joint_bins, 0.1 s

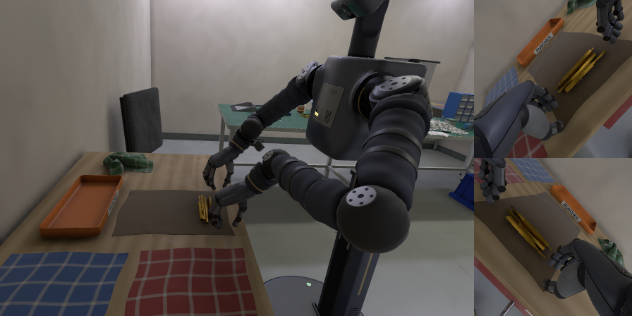R joints 31 42 -64 132 14 -82 59, 404 -99 837, 2 0 -100, 97 25 2, 26, tips 15 26 125, 22 68 125, 4 67 125, -12 68 121, -27 70 109. L joints 57 49 -93 132 17 -73 78, 402 115 836, 2 0 -100, -96 26 -2, 26, tips 15 -26 125, 21 -67 125, 4 -67 125, -12 -68 122, -28 -70 109. Torso joints 698. Base. Camera 529 771 1279, -19 -91 -36, -98 17 9

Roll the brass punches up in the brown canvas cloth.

128 128 128 128 128 128 128 70 128 128 128 128 128 128 128 128 128 128 128 128 128 128 128 128 128 128 128 128 128 128 68 128 128 128 128 128 128 128 128 128 128 128 128 128 128 128 128 128 128 128
